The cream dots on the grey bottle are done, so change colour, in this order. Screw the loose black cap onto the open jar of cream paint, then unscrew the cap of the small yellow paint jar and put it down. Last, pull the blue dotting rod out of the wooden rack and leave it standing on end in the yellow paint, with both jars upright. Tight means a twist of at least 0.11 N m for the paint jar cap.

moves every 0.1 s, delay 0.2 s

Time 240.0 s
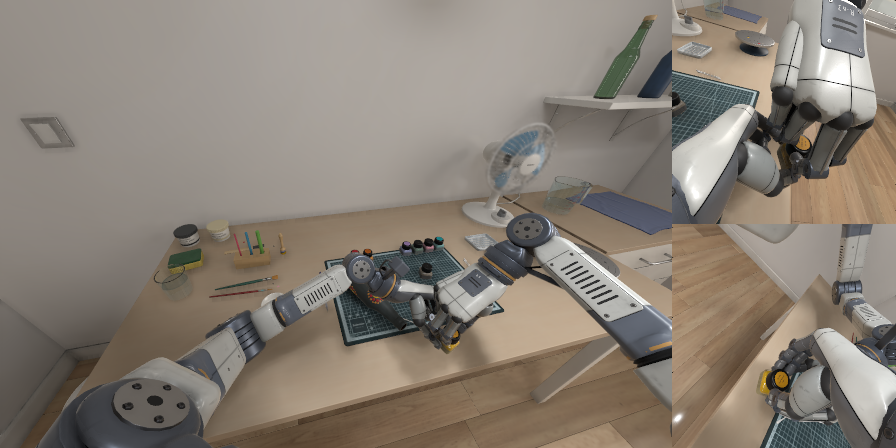C534 R557605309500600500407500464025t515526624i524566625m506566625r490543556l478542551e587563258 L556612312542563435416500446017t517476624i516433625m507455562r490457556l478458551e456601303

hold
hold
hold
hold
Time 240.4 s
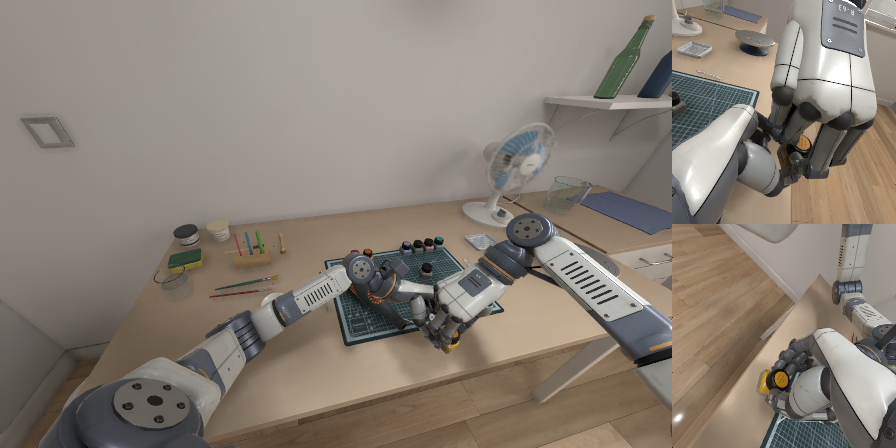C534 R557605309500600500407500464025t515526624i524566625m506566625r490543556l478542551e587563258 L556612312542563435416500446017t517476624i516433625m507455562r490457556l478458551e456601303

hold
hold
hold
hold
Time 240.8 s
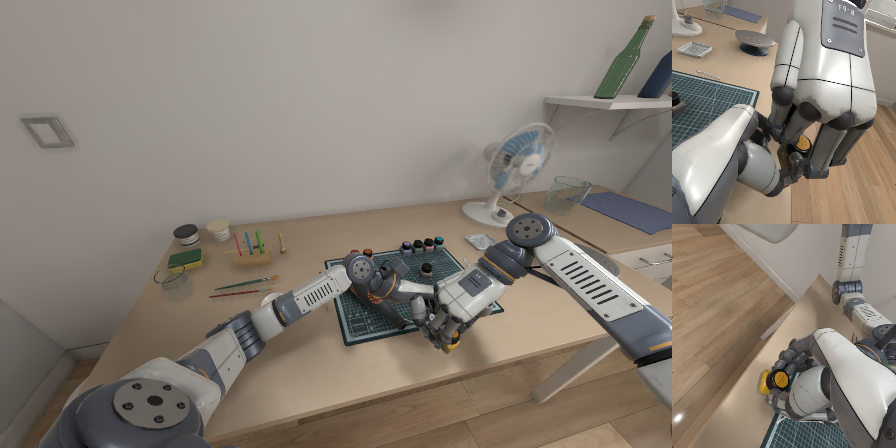C534 R557605309500600500407500464025t515526624i524566625m506566625r490543556l478542551e587563258 L556612312542563435416500446017t517476624i516433625m507455562r490457556l478458551e456601303

hold
hold
hold
hold
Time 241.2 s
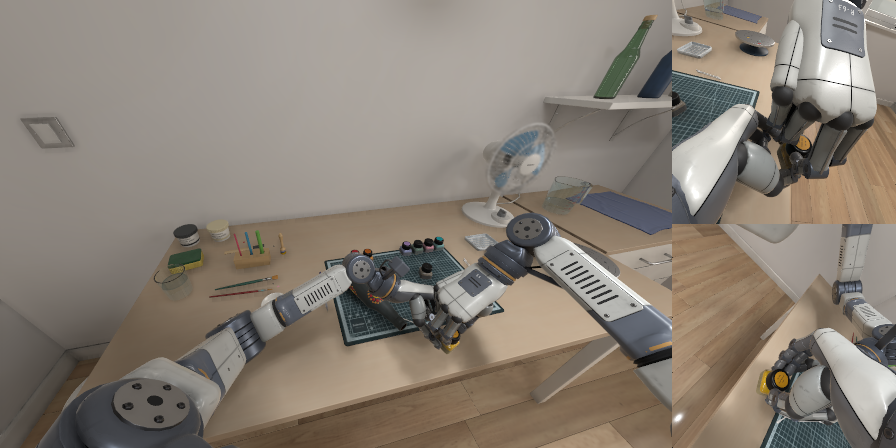C534 R557605309500600500407500464025t515526624i524566625m506566625r490543556l478542551e587563258 L556612312542563435416500446017t517476624i516433625m507455562r490457556l478458551e456601303

Rt501512497i499495499m500495498
Rt500502500i500499500m500499500
Rt500498500i500502500m500502500
Rt500497500i500504500m500504500
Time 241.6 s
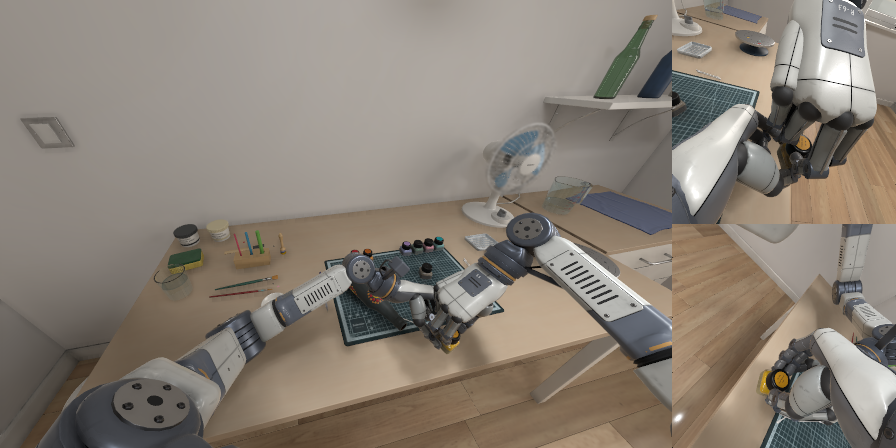C534 R557605309500600500407500464025t515526624i524566625m506566625r490543556l478542551e587563258 L556612312542563435416500446017t517476624i516433625m507455562r490457556l478458551e456601303

Rt500494500i500508500m500508500r500499501l500499501
Rt501494500i500506500m500508500r500500503
Rt501496500i500504500m500505500r500499504l501498505
Rm501503500r500498507l501499504
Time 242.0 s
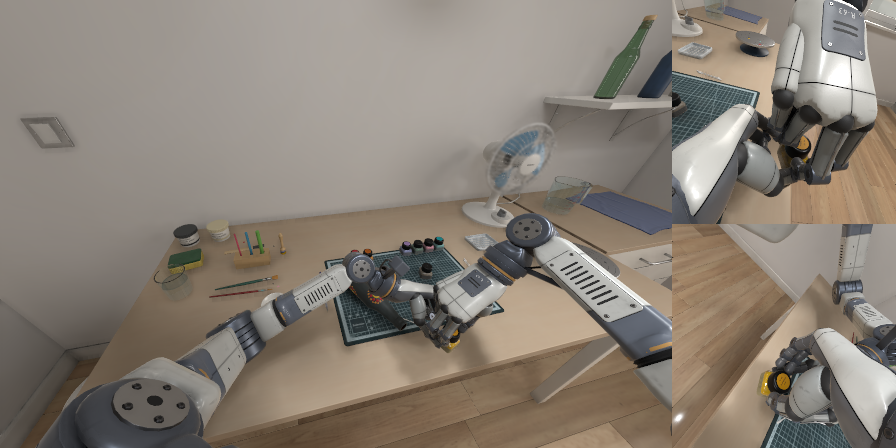C534 R557605309500600500407500464036t514521624i524572625m506571625r490542557l478541551e587563258 L556612313542563435416500446017t517476624i516433625m507455562r490457556l478458551e456601303

Rl501499506
Rt500501500i500501500m501502501r500499504
R500500500500504500500m500502501r500500502l500499504
R500500500500512500500m500502501r500500502l500500502e511499489
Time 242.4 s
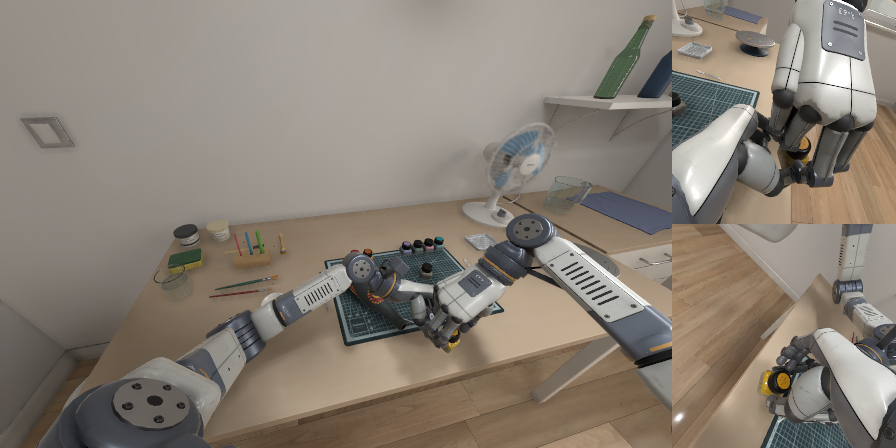C534 R557605309500600500407500464041t515518624i524574625m507574625r490540564l479539557e587563258 L556612313542563435416500446017t517476624i516433625m507455562r490457556l478458551e456601303

R500500500500523500500l500500501
R500500500500538501500
R500500500501548501500
R500500500501551501500
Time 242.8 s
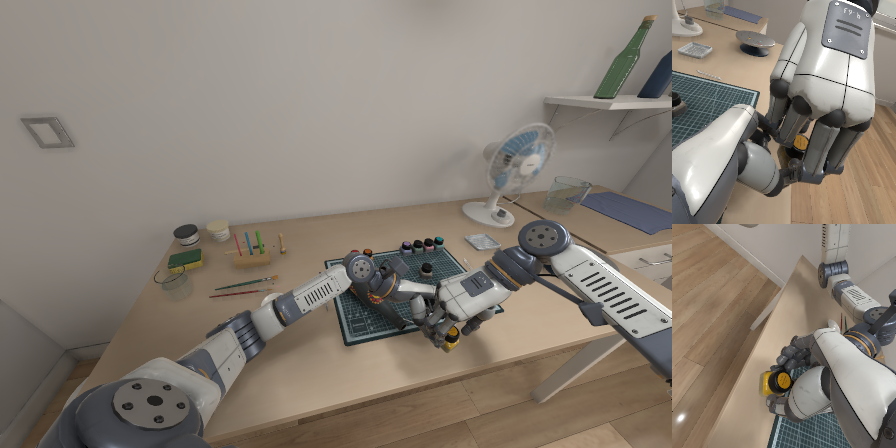C534 R560603308501600500400501490041t515519624i524575625m507575625r490540566l479539559e593562252 L558610311542563434415500447017t516476624i516433625m507455562r490457556l478458551e458599303

R499500500500550502500
R499499500500548502500e516495472 Lt504461483
R499499500500544502500m499500500
R499499499500543502500e505501488
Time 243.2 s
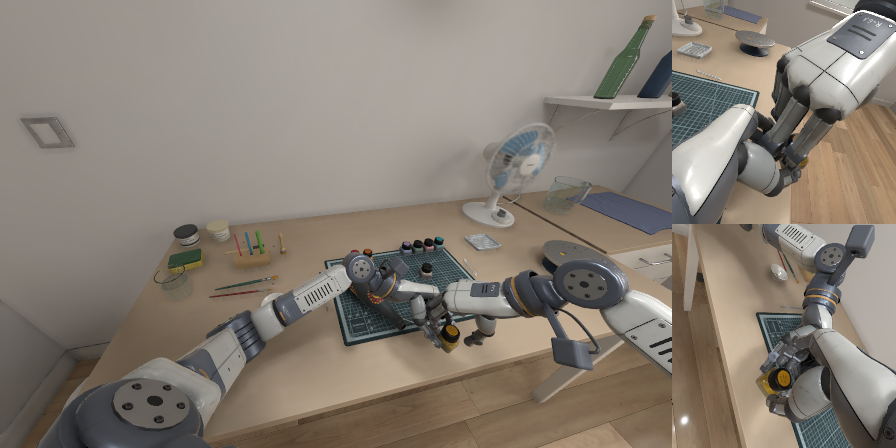C534 R558605309501600500420501560041t515519624i524574625m507576626r490540566l479539559e602567238 L556612313542563435416500446017t517476624i516433625m507455562r490457556l478458551e456601303

R499500499500543501500m500499499e497518497
R499500500500545501500e492522506
R500500501500547502500
R501500501500545501500
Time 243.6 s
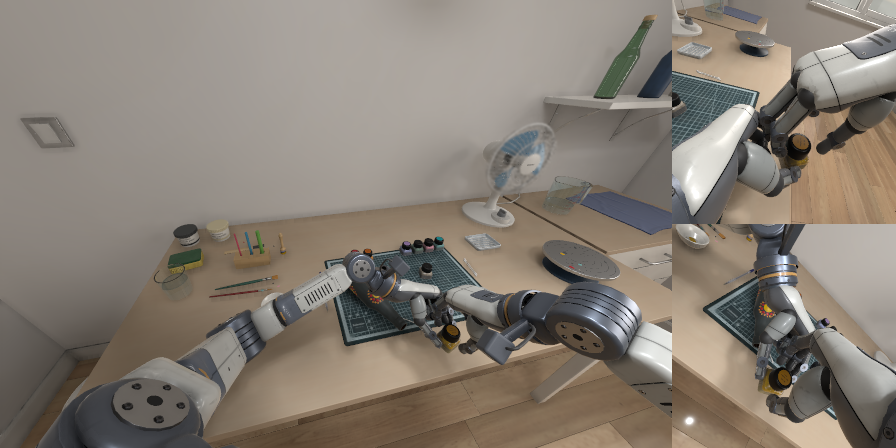C534 R557605309501600500474500597041t515519624i524575625m506575625r490540566l479539559e605568232 L556612313542563435416500446017t517476624i516433625m507455562r490457556l478458551e456601303

R501500501499537501500
R500500501499524500500
R500501500500512500500
hold
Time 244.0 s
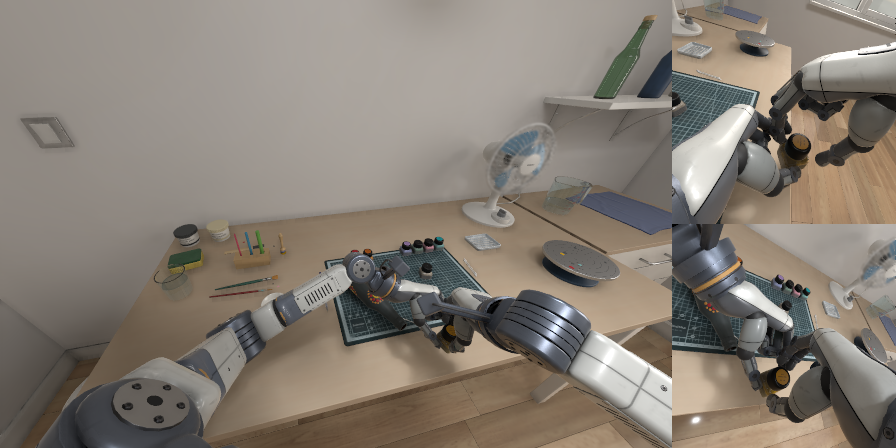C534 R560603308499600500533500594041t515519624i524575625m506575625r490540566l479539559e601571238 L558610311542563434415500447017t517476624i516433625m507455562r490457556l478458551e459599303

hold
hold
hold
hold
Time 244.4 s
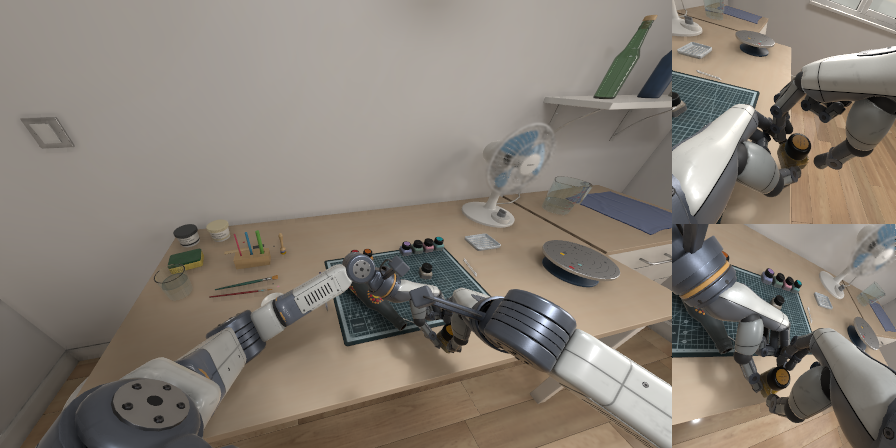C534 R557605309500600501538500592041t515519624i524575625m506575625r490540566l479539559e598573242 L556612313542563435416500446017t517476624i516433625m507455562r490457556l478458551e456601303

hold
hold
Rt500505500i500496500m500496500
hold
